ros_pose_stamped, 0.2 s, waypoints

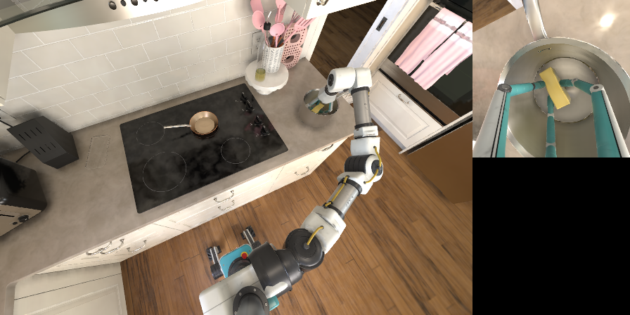R 593 -732 41, 24 -24 -94, -68 65 -34, 32, tips 0 -21 199, 22 14 201, -19 9 199. Base. Camera 169 -39 821, 39 -18 -90, -43 -90 -1
pose: {position: {x: 0.5927, y: -0.7319, z: 0.0410}, orientation: {x: -0.386, y: 0.906, z: -0.162, w: 0.065}}
gripper: {position: 0.0322}
thumb: {thumb_x: 0.0000, thumb_y: -0.0205, thumb_z: 0.1993}
index: {index_x: 0.0222, index_y: 0.0139, index_z: 0.2006}
middle: {middle_x: -0.0186, middle_y: 0.0092, middle_z: 0.1987}
base: {forward: 0.0000, left: 0.0000, turn_left: 0.000}

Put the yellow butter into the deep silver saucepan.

pose: {position: {x: 0.5922, y: -0.7322, z: 0.0291}, orientation: {x: -0.385, y: 0.907, z: -0.159, w: 0.067}}
gripper: {position: 0.0168}
thumb: {thumb_x: 0.0000, thumb_y: -0.0197, thumb_z: 0.1990}
index: {index_x: 0.0174, index_y: 0.0106, index_z: 0.1990}
middle: {middle_x: -0.0175, middle_y: 0.0106, middle_z: 0.1986}
base: {forward: -0.0001, left: 0.0000, turn_left: 0.000}
